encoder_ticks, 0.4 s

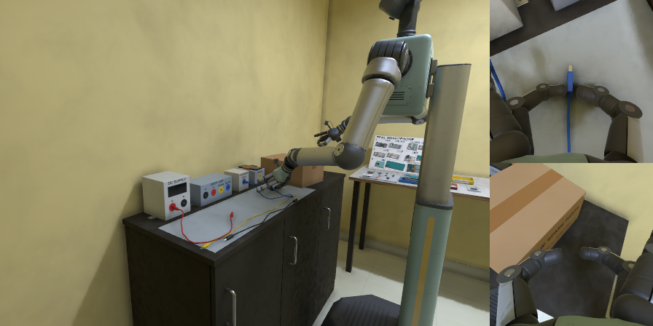R joints -28 53 6 128 -27 -29 134, 494 -303 1062, 75 25 -61, 46 -86 21, 21, tips 0 -20 129, 23 102 129, 0 18 131, -23 103 129. L joints 6 27 -36 96 -12 -50 119, 552 132 873, 57 -16 -80, -43 -89 -13, 11, tips 0 16 129, 23 -102 129, 0 -13 131, -23 -103 129. Torso joints 924. Base. Camera -95 1273 1270, 58 -79 -20, -81 -59 1
1727,2656,2121,3508,1741,1714,3570,21,0,-20,129,23,102,129,0,18,131,-23,103,129,2118,2352,1634,3143,1908,1477,3401,11,0,16,129,23,-102,129,0,-13,131,-23,-103,129,924,0,0,2048

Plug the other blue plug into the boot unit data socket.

1727,2656,2121,3508,1741,1715,3569,22,0,-20,129,23,102,130,0,18,131,-23,102,129,2118,2352,1638,3148,1902,1473,3403,11,0,15,129,23,-102,129,0,-13,130,-23,-103,130,924,0,0,2048
